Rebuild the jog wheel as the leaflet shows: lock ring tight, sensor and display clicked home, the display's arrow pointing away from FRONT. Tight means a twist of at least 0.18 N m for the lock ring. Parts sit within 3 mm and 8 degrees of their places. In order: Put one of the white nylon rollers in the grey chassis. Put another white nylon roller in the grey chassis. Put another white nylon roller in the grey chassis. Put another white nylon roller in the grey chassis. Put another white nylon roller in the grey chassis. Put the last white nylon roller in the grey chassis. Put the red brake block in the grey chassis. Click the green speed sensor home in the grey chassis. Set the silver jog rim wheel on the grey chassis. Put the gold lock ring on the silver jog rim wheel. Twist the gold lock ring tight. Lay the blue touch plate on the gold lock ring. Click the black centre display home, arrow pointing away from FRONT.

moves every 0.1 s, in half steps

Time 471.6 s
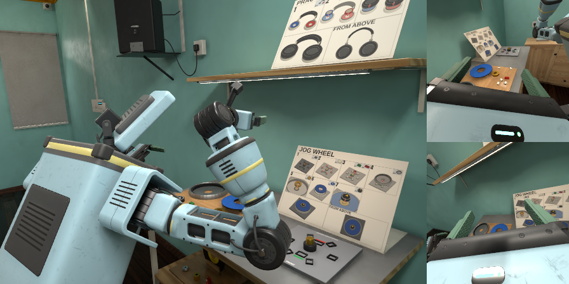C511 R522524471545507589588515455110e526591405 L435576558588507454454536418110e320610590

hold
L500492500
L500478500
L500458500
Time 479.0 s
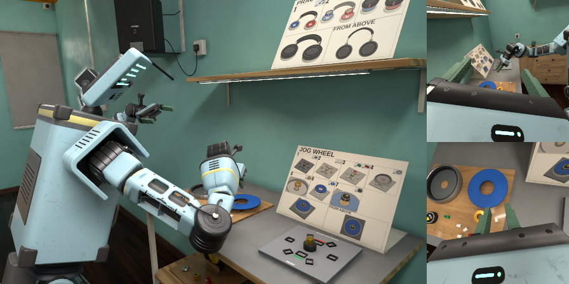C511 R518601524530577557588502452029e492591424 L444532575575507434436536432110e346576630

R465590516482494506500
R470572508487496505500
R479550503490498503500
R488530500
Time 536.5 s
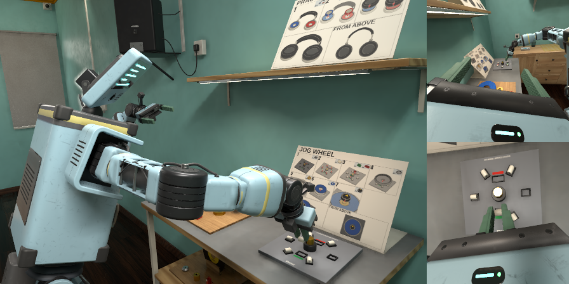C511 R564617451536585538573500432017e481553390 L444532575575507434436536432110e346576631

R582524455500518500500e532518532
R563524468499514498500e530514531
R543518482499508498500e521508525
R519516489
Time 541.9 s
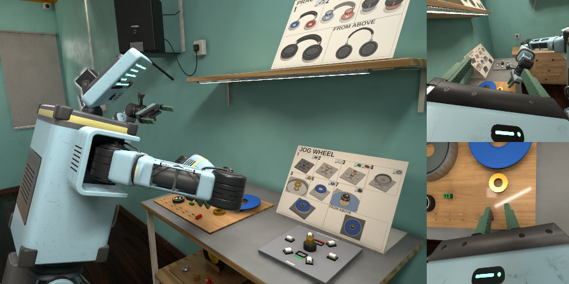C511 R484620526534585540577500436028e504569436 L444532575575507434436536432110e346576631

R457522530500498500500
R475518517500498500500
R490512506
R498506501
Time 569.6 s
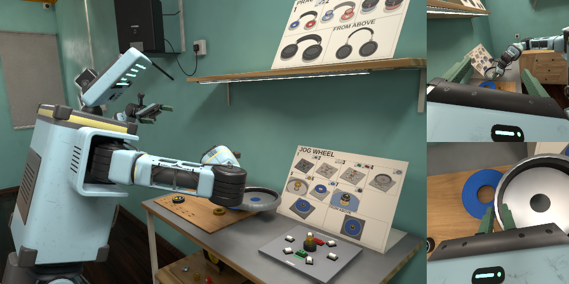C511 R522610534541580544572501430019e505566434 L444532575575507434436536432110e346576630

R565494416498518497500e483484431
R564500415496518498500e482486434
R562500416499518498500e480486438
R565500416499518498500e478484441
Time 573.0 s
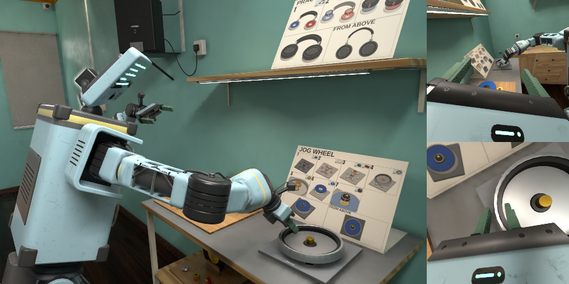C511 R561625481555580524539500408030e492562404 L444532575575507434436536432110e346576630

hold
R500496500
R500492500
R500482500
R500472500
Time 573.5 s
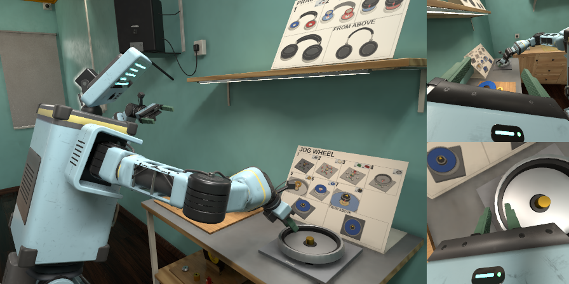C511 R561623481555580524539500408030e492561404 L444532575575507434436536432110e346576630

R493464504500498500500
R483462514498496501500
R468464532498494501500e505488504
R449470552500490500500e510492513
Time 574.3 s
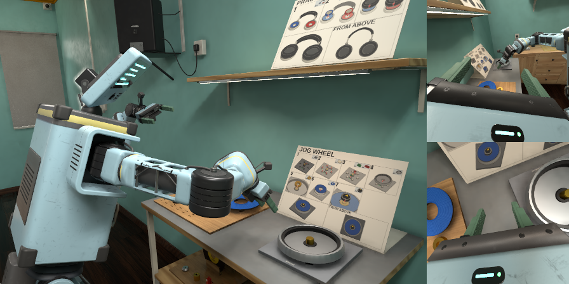C511 R543611499550581530552500414066e495560409 L444532575575507434436536432110e346576630

R423502575499484503500
R423506575499484503500e525512550
R424510572499484503500e523512556
R424512572498484501500e522518561
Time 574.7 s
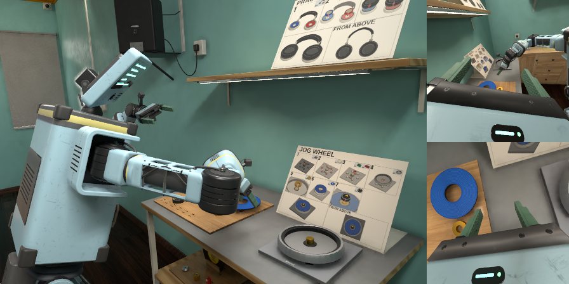C511 R526612515545582535561500421070e500563419 L444532575575507434436536432110e346576630

R424516572498484501500e520522567
R426522571499484503500
R427526570499484503500
R431532565498486501500
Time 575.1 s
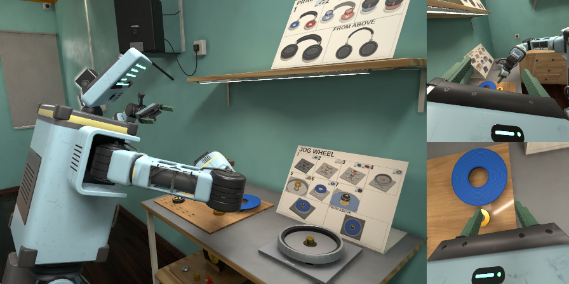C511 R511617530540583539570500429070e504569434 L444532575575507434436536432110e346576630

R443532554498488501500
R459528537499490503500
R477522520
R491514508
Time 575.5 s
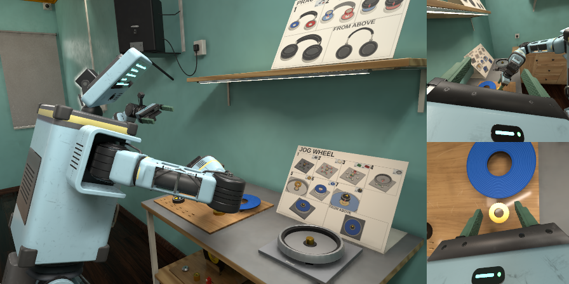C511 R501623539536584541575500434070e504574443 L444532575575507434436536432110e346576630

R498506501
R500504500e502494499
hold
hold
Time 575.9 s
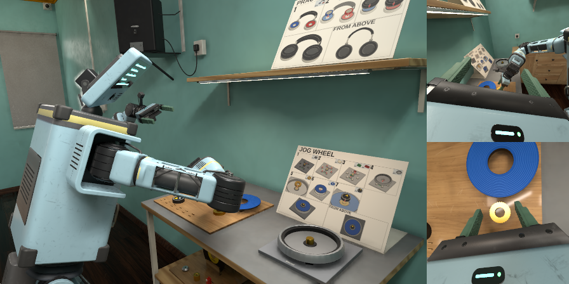C511 R501624539536584541575500434070e504574443 L444532575575507434436536432110e346576630

hold
R500506500
R500516500
R499524498
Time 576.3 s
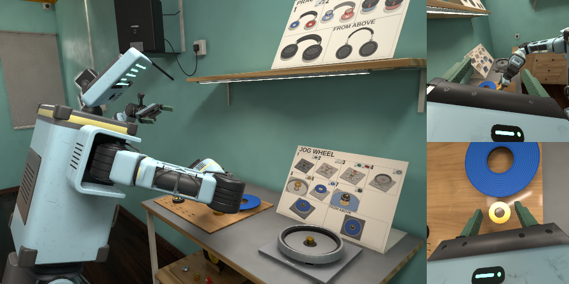C511 R501626539536584541575500434070e504575443 L444532575575507434436536432110e346576630

R499528498
R500524500
R500516500
hold
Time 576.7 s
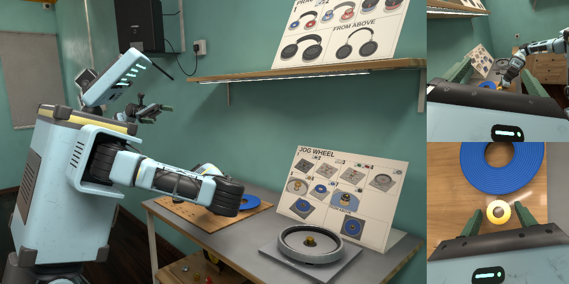C511 R501631539536584541575500434070e503577443 L444532575575507434436536432110e346576630

R500502500
hold
R500500500499500498460
R500500500500500500460
R500500500500500500460
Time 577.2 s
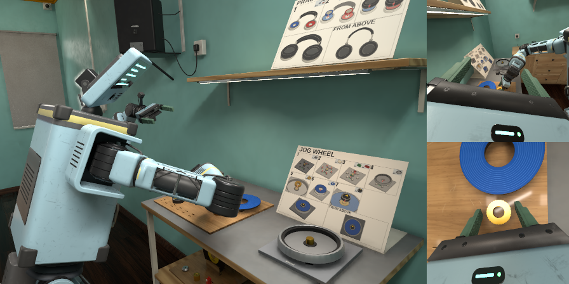C511 R501631539536584541575500434070e503577443 L444532575575507434436536432110e346576630

R500500500
hold
hold
R500500500500500500460
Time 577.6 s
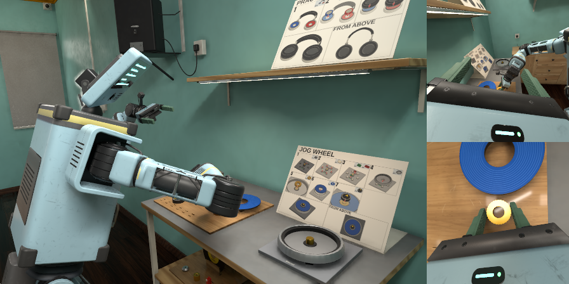C511 R501631539536584541575500434050e503577443 L444532575575507434436536432110e346576630

R500500500500500500460
R500500500500500500490
R500500500500500500490
R500500500500500500490
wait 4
R500494500
R500488500
R502476496
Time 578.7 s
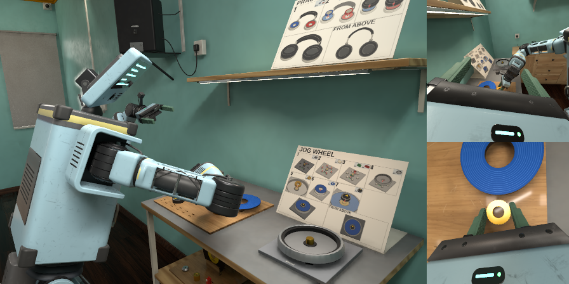C511 R501629539536584541575500434050e503577443 L444532575575507434436536432110e346576630

R508466491500502500500
R522460474500506500500
R536458454500510500500e503466454
R550462434500514500500e498462437
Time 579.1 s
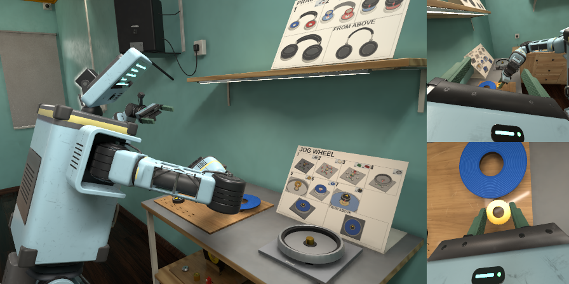C511 R505621533538584540572500431050e504572438 L444532575575507434436536432110e346576630

R560466424500518500500e490466427
R562470420500518500500e484468424
R564474419500518500500e480470426
R563478417500518500500e477472428
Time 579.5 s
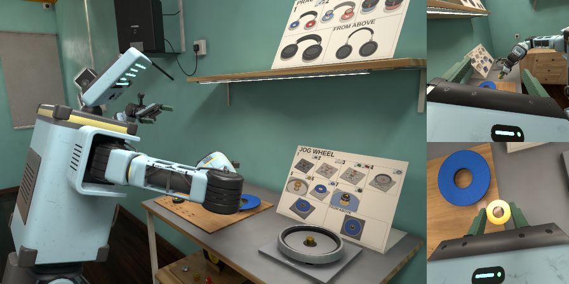C511 R518615517543583535562500422050e501565421 L444532575575507434436536432110e346576630

R565482416498518501500e474474432
R565484416500518500500e470474436
R565486416499518498500
R565490416499520498500
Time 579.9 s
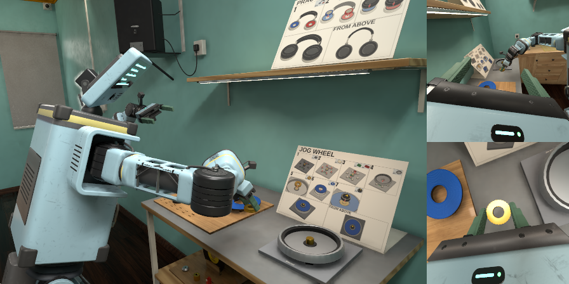C511 R532611498547583528551500414050e495559407 L444532575575507434436536432110e346576630

R565494416500520500500
R566496415500518500500
R564498415500518500500
R564504415500518500500
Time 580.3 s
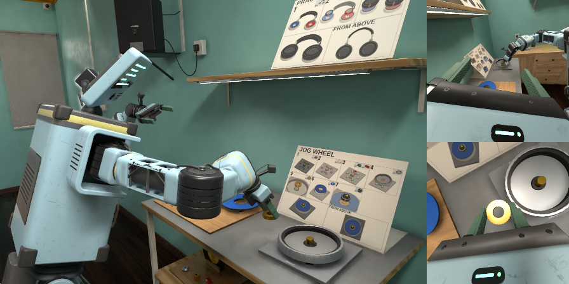C511 R546610480551584522539500408050e488556398 L444532575575507434436536432110e346576630

R563510417500518500500
R561516421499518498500
R556520428499516498500
R541522446500512500500
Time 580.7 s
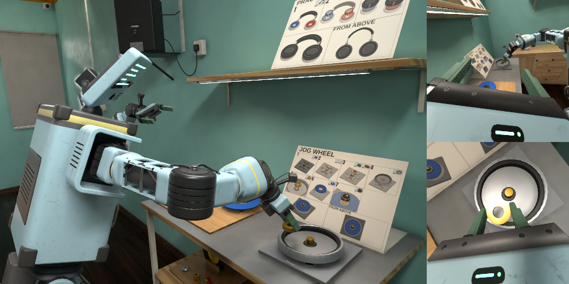C511 R558613463553583515527500404050e485554394 L444532575575507434436536432110e346576630

R527520463500508500500
R512516481
R503508494
R500504500
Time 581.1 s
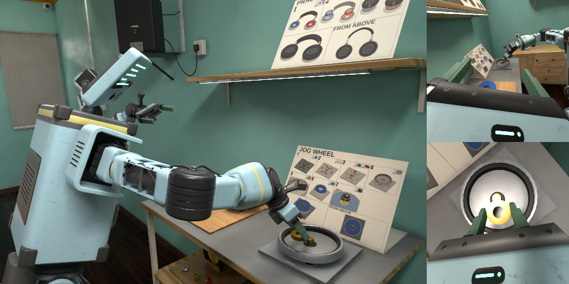C511 R562617458554583513523500403049e484555394 L444532575575507434436536432110e346576630

hold
hold
hold
hold
R509500504
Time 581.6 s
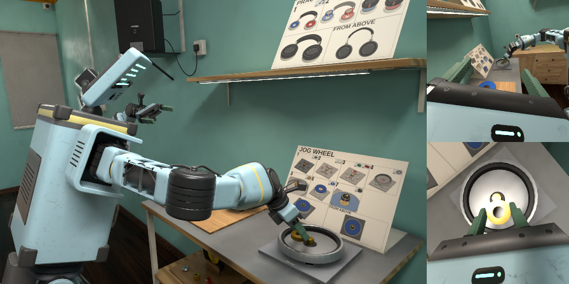C511 R562617458554583513523500403049e484555394 L444532575575507434436536432110e346576630

R520502507
R533504509
R537504508
R530508508
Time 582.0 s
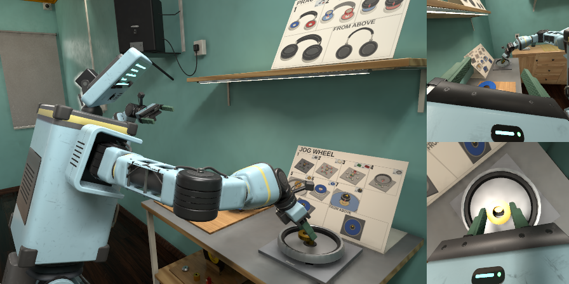C511 R569618460554583513523500403049e488557397 L444532575575507434436536432110e346576630

R519512505
R508516502
R503518501
R500516500
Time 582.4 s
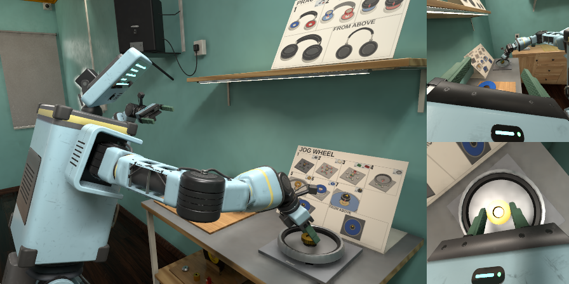C511 R571621460554583513524500403049e489559399 L444532575575507434436536432110e346576630

R500512500e505494504
R500506500e505492504
Re501500502
hold
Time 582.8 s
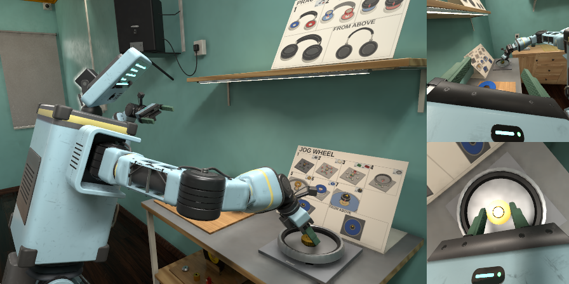C511 R571622460554583513523500403049e489558400 L444532575575507434436536432110e346576630

hold
R501504502500500500520
hold
hold
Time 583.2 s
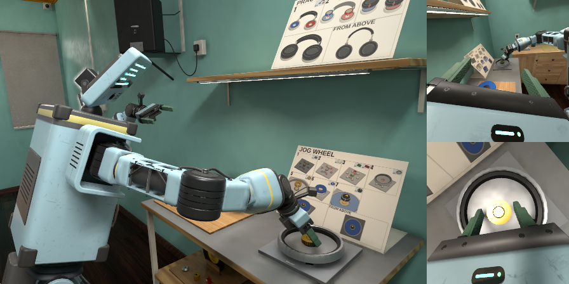C511 R571623460554583513524500403069e490558400 L444532575575507434436536432110e346576630

hold
R499498498498500501500
R499500498498496504500
R500500500496492509500
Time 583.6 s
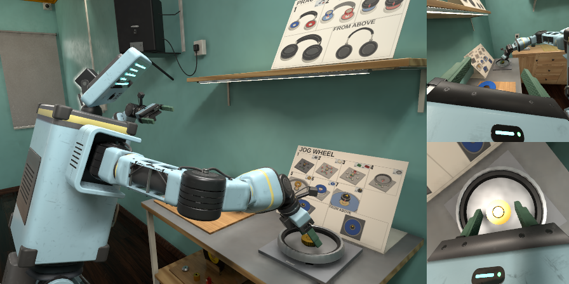C511 R571623460552585513525499403069e490558400 L444532575575507434436536432110e346576630

R500502500493486516500
R498502501489478520500
R497502502486474524500
R497500502486474527500
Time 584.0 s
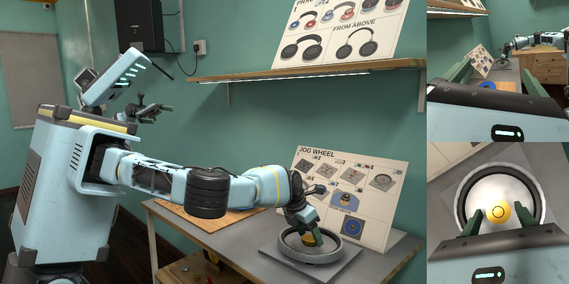C511 R570623460536592512541496409069e492559404 L444532575575507434436536432110e346576630

R496500500486474527500
R497500499486474527500
R497500499486474527500
R497500499486476524500
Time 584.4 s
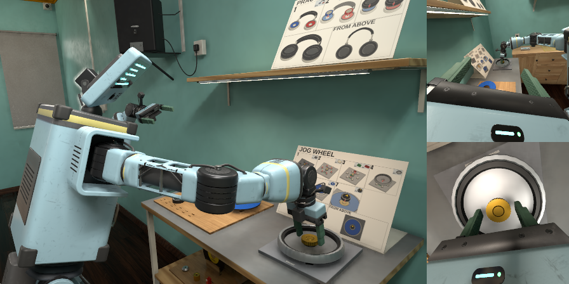C511 R570623460515599508558498419069e498560413 L444532575575507434436536432110e346576630

R498500497488476523500
R498502497487480521500
R499502498490486515500
R500504500495492507500
